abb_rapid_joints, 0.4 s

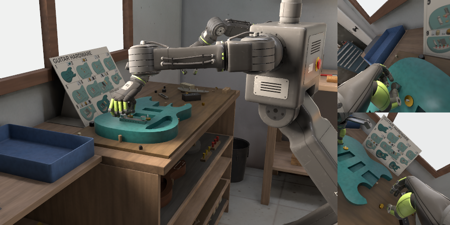R joints 88 56 -80 119 66 -72 49, 483 -177 186, 0 1 -100, 96 29 0, 27, tips 15 26 124, 24 68 125, 6 68 125, -10 40 66, -21 39 60. L joints 85 30 -98 89 59 -104 131, 534 217 69, 0 0 -100, -30 -95 0, 12, tips 18 -28 106, 18 -66 108, 7 -43 74, -10 -40 66, -22 -39 60. Torso joints 368. Base. Camera -333 1240 496, 52 -80 -29, -84 -55 1
T_ROB_R: MoveAbsJ [88.0,56.0,-80.2,118.6,65.8,-71.7,48.9], vmax, fine, tool0;
T_ROB_R: g_MoveTo 27.4;
T_ROB_R: Set_thumb [14.8,25.7,124.4];
T_ROB_R: Set_index [23.7,68.0,125.0];
T_ROB_R: Set_middle [5.9,68.3,124.9];
T_ROB_R: Set_ring [-9.8,40.4,66.2];
T_ROB_R: Set_little [-21.0,38.7,59.8];
T_ROB_L: MoveAbsJ [85.4,30.1,-98.0,89.0,58.7,-104.4,131.3], vmax, fine, tool0;
T_ROB_L: g_MoveTo 11.7;
T_ROB_L: Set_thumb [17.5,-28.1,106.0];
T_ROB_L: Set_index [17.5,-66.2,108.2];
T_ROB_L: Set_middle [6.6,-43.4,73.7];
T_ROB_L: Set_ring [-9.7,-40.2,65.7];
T_ROB_L: Set_little [-21.5,-38.7,59.6];
Set_torso [367.5];
Set_base [0.0,0.0,0.0];

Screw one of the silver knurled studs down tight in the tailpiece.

T_ROB_R: MoveAbsJ [88.1,56.1,-80.5,118.8,65.7,-71.5,49.1], vmax, fine, tool0;
T_ROB_R: g_MoveTo 27.5;
T_ROB_R: Set_thumb [15.0,25.8,124.4];
T_ROB_R: Set_index [23.7,68.4,125.0];
T_ROB_R: Set_ring [-9.9,40.2,65.4];
T_ROB_R: Set_little [-20.7,38.6,59.8];
T_ROB_L: MoveAbsJ [92.9,16.7,-113.2,62.6,91.4,-106.9,160.7], vmax, fine, tool0;
T_ROB_L: g_MoveTo 11.5;
T_ROB_L: Set_thumb [18.2,-28.0,105.9];
T_ROB_L: Set_middle [6.6,-43.5,73.7];
T_ROB_L: Set_ring [-9.8,-40.3,65.6];
T_ROB_L: Set_little [-21.3,-38.7,59.6];
